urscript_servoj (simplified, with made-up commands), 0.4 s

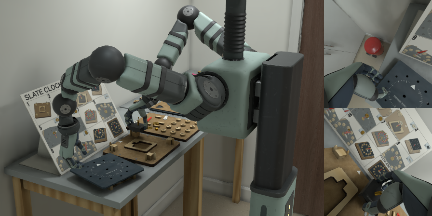R joints 124 12 42 123 46 27 8, 467 -88 65, 0 -1 -100, 100 5 0, 61, tips 13 4 105, 18 73 106, 3 82 105, -10 72 102. L joints 138 50 25 106 55 -28 32, 431 306 103, -17 -68 -71, -18 -69 71, 23, tips 13 -22 105, 18 -57 105, 3 -58 105, -10 -58 102. Torso joints 717. Base. Camera -424 1337 741, 45 -83 -34, -88 -48 0
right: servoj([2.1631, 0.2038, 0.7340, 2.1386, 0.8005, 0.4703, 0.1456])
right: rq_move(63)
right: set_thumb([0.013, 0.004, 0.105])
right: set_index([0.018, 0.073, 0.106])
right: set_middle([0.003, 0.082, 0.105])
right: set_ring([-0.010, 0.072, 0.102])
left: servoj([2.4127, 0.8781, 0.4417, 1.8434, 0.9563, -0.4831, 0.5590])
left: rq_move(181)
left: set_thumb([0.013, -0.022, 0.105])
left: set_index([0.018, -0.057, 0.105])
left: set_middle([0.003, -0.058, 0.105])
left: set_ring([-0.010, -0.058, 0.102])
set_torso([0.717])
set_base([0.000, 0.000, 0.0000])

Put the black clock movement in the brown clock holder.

right: servoj([2.1498, -0.0948, 0.8646, 2.1943, 1.0132, 0.4419, 0.6116])
right: rq_move(112)
right: set_thumb([0.013, 0.014, 0.105])
right: set_index([0.017, 0.072, 0.106])
right: set_middle([0.004, 0.072, 0.105])
right: set_ring([-0.010, 0.071, 0.102])
left: servoj([2.4112, 0.8755, 0.4437, 1.8430, 0.9560, -0.4837, 0.5616])
left: rq_move(182)
left: set_thumb([0.013, -0.021, 0.105])
left: set_index([0.018, -0.058, 0.105])
left: set_middle([0.004, -0.058, 0.105])
